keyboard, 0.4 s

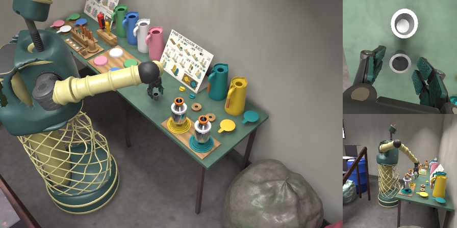R -132 1602 1615, 1 100 1, 86 -1 51, 67. Base. Camera 1665, -1 75 66, 100 1 0

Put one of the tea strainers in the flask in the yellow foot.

> w1 x44
